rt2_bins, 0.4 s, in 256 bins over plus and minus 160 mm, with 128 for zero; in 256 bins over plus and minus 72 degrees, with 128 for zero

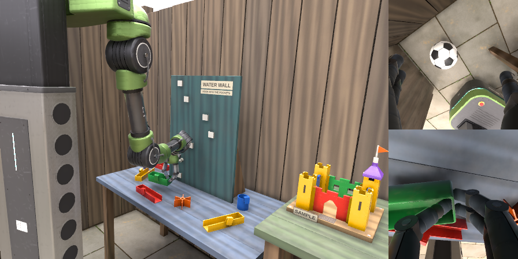R 492 -192 75, -11 -2 -99, -13 -99 3, 0, tips 0 -7 144, 12 6 146, -12 6 146. L 439 589 86, 3 3 -100, 48 -88 -1, 126, tips 0 75 145, 12 -74 147, -12 -74 147. Base. Camera -662 -720 588, 93 32 -18, 33 -94 4

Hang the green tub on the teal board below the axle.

0 153 168 143 109 107 174 255 128 128 128 128 128 128 128 128 128 128 128 128 128 128 128 0 128 128 128 128 128 128 128 128 128 128 128 128
